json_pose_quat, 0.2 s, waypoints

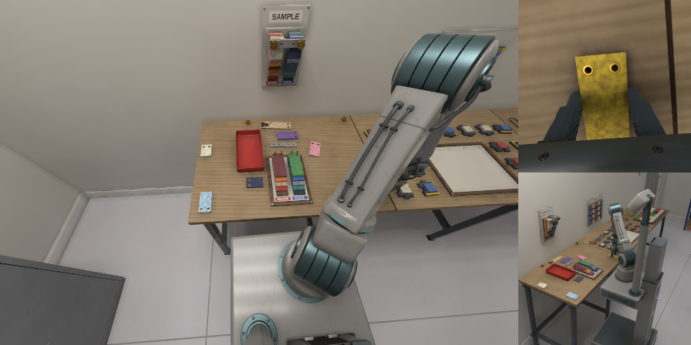R 325 -339 22, 10 -1 -99, -13 -99 0, 47. Base. Head -5 56. Camera -6 143 695, 56 -5 -83, -9 -100 0
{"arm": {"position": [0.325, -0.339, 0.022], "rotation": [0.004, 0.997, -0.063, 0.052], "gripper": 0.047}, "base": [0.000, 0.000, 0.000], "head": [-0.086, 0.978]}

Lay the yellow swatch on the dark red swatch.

{"arm": {"position": [0.335, -0.316, 0.050], "rotation": [-0.001, 0.997, -0.059, 0.047], "gripper": 0.037}}
